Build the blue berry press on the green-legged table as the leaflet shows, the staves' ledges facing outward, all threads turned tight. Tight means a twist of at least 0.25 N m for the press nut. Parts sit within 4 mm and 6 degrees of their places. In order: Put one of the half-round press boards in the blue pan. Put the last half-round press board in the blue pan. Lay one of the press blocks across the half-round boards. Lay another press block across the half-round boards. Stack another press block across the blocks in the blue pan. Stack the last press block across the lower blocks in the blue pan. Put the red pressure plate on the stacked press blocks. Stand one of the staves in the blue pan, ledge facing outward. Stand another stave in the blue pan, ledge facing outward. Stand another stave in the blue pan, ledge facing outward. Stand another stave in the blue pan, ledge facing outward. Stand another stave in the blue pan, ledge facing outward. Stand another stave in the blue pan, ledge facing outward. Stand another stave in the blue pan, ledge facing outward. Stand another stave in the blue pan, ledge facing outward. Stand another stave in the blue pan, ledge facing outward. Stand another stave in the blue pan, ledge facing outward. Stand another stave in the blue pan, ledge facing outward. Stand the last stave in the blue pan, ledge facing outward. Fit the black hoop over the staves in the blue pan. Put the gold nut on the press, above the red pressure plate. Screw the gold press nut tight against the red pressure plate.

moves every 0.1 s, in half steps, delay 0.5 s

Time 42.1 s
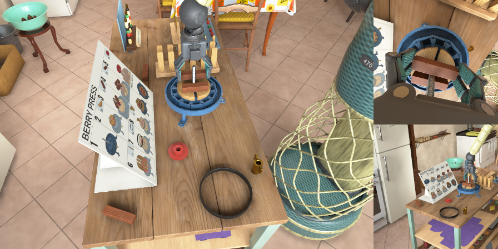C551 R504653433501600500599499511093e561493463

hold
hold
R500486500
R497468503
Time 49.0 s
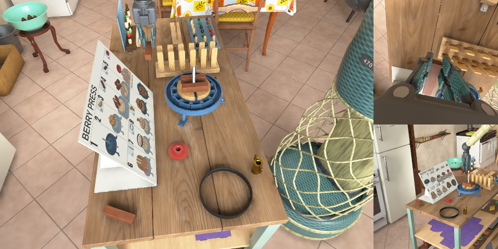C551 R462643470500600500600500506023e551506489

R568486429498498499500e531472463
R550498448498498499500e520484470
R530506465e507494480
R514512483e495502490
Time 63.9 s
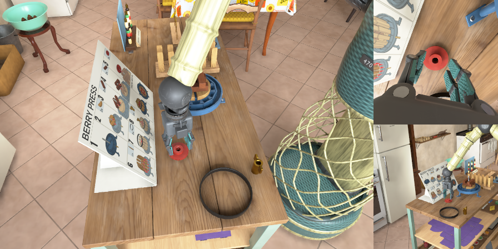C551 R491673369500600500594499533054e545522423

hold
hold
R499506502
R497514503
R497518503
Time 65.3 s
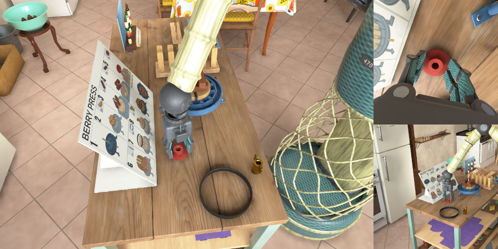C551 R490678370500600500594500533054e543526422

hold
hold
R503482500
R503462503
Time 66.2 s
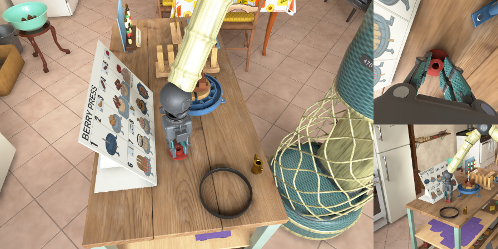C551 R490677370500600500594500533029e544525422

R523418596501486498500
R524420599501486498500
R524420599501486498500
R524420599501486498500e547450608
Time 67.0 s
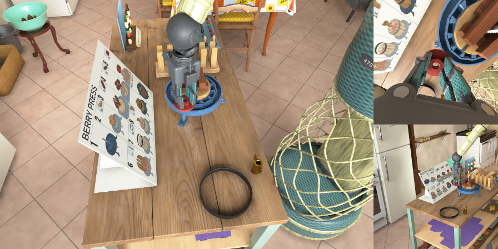C551 R497642396500600500589500546029e558497452

R507522532501496498500
R501534511
R499522502
R502508501
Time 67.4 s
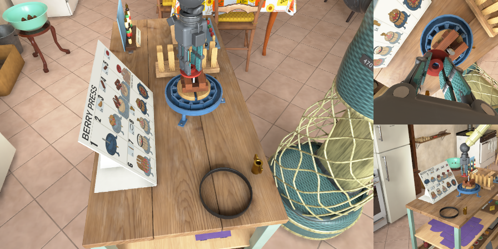C551 R502626417500600499583500556029e569487476

R502502501
R501502498
hold
hold
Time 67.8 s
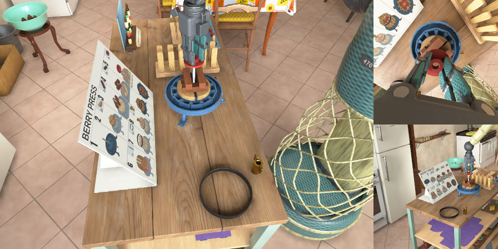C551 R504628426501600500581499559029e570487483

hold
R501506498
R501516496
R501522496500498500500
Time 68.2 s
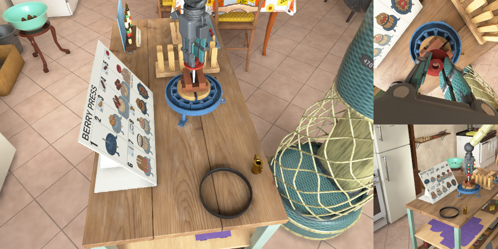C551 R504630426501600500581499559029e569487482

R501524498
R500534500
R500540500e475518489
R501532498e480516493
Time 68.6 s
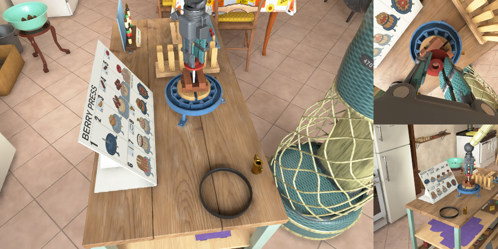C551 R504630426501600500581499559029e569488481

R503522500500500500510
hold
R501500498
hold
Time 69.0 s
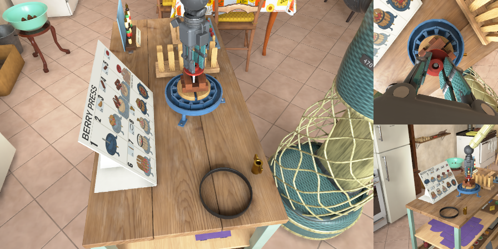C551 R504636426501600500580499560030e566490479

hold
hold
hold
R501484498
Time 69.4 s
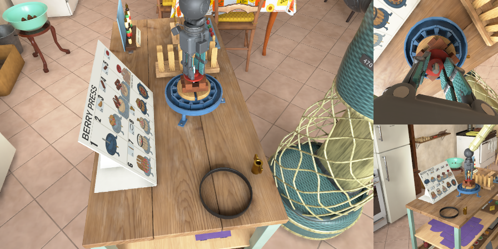C551 R504642426501600500580499560040e562492477

R500466500
R499436504
R494418510500494500500e538476545
R470432535500476500500e519498574
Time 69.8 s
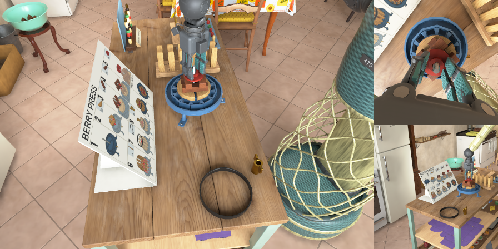C551 R504642426501600500580499560040e562492477

R444468565500456500500e490526592
R429510584500446500500e468550593
R426534587502444501485e459564588
R430542585502444501500e458570583
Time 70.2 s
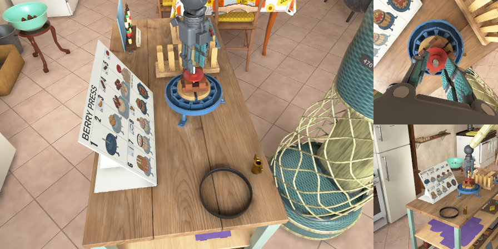C551 R504632426501600500580499560040e567489480

R430542585502444501500e461572577
R429544587502444501500e465572572
R429544584502444501500e469574568
R434542578502448501500e474568559
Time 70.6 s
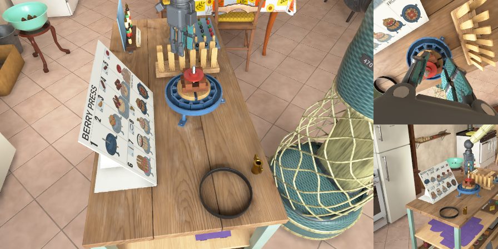C551 R492628440501600499556500583040e566493498

R446538567502456501500e478560547
R465534544500470503500
R482532521500484503500
R494524508502494501500
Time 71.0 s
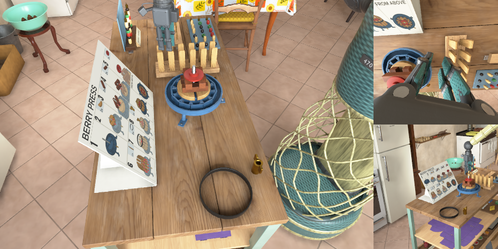C551 R477637459501600500518500598025e558509515

R497514500
R501508498
R501506498
hold
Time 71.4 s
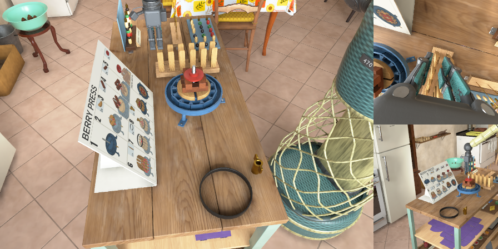C551 R467645471500600499490501599025e553522526

hold
hold
hold
R500512497
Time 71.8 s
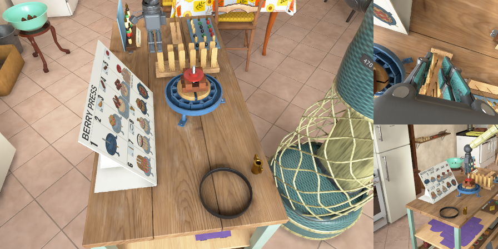C551 R467648472500600500488500599025e552524525

R498524499
R498530499
R500526497
R501518498
R501510498e495510503
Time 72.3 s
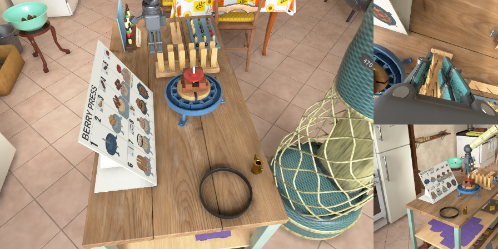C551 R467648472500600500489500599025e552524525

R501504498
hold
hold
R501498498500500500475
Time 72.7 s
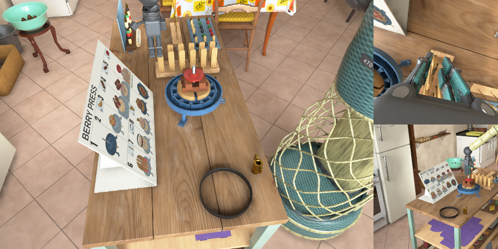C551 R466654471500600500489500599025e549526523

hold
hold
hold
hold
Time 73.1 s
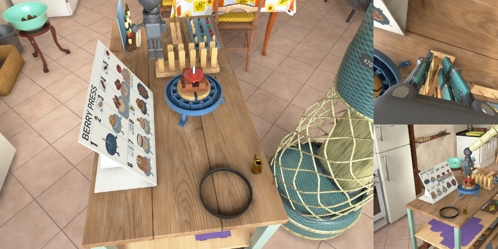C551 R466655471500600500489500599025e549527524

hold
hold
hold
R501484498
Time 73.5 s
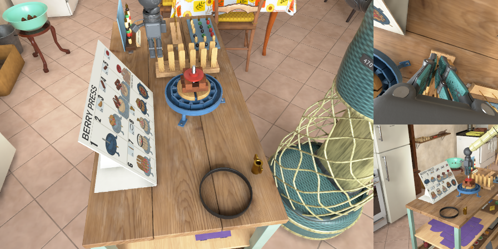C551 R466655471500600500489500599008e549527524

R501466496
R504442474500492500500
R507428448501484498500e512474486
R515436418501474498500e503476471
R524454397500466500500e494478461
R546464397500462500500e499476467
R567466410498460499500
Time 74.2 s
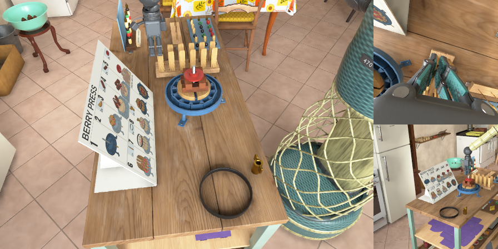C551 R466652471500600500489500599008e550526524

R583466434498462499500
R586472455498468499500
R569486472500478497500e518486513
R544500482500486497500
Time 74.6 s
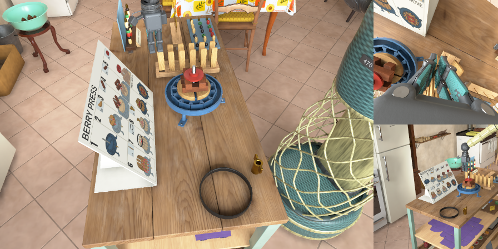C551 R469639455500600500471500596008e551520518

R519510493
R507514498500498500500
R501510498
hold
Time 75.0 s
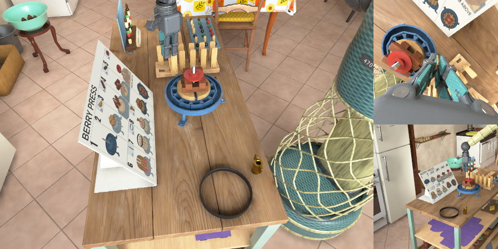C551 R485633440500600500446500584008e555513516

R500502500
R500500500
hold
hold
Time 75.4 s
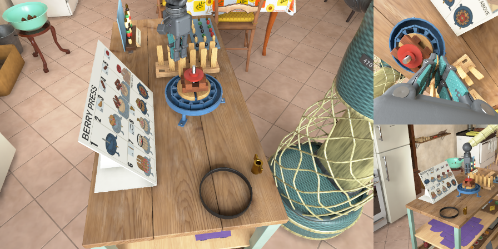C551 R491634438501600500441500580008e555513517

R501500498
R500504500498500499500
R500508500497500500500
R500510500
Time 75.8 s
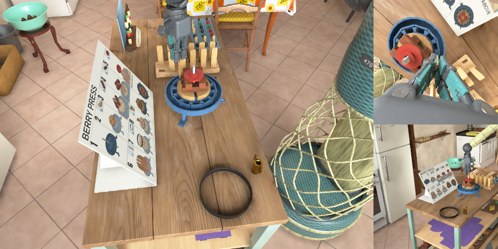C551 R491635438501600500441500580008e555513517

R500508500
R501508498
R501510498
R501510498
R501510498
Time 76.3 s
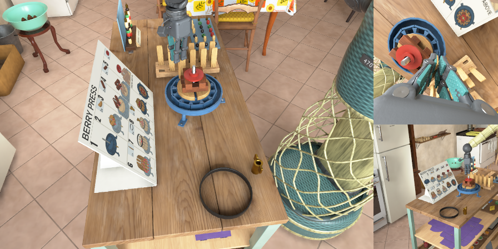C551 R491636438501600499441501580008e555514517

R501510498
R501510498
R500510500
R500510500
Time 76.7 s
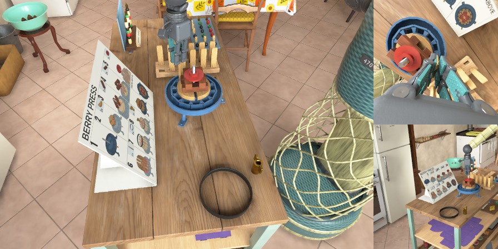C551 R491638438501600499441501580008e554514517

R501508498e495510503
R501508498e496510505
Re499504502
hold
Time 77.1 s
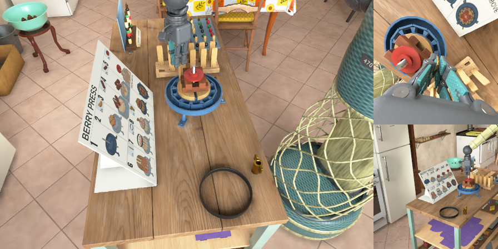C551 R491641438501600499441501580008e553515516

hold
R500502500500500500510
R500502500500500500507
hold
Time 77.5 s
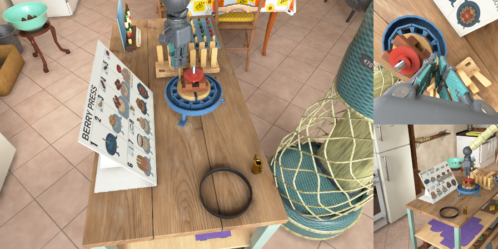C551 R491642438501600499441501580008e552517516

hold
R501490498
R501474498
R495462515500506500500
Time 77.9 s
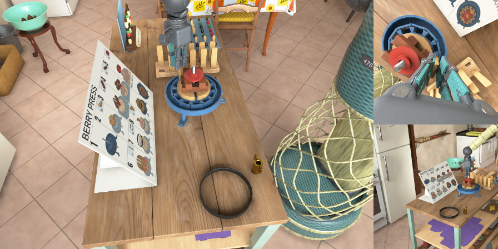C551 R491643438501600499441501580018e552517516

R485460542500518500500
R472478573500532500500e525498542
R463510599501542498500e516512545
R458532608501546498510e510518540
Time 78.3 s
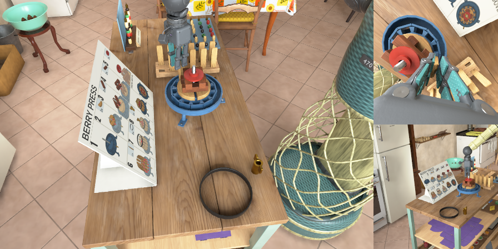C551 R491641438501600499441501580015e552516516

R458538608502546501500e507520535
R466536589502540501500e503516524
R478534560503526500500e495514512
R488530529503514500500
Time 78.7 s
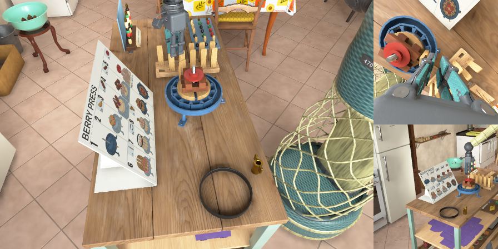C551 R487635449500600499455501589015e557514522

R495524509
R500514500
R503508500
hold
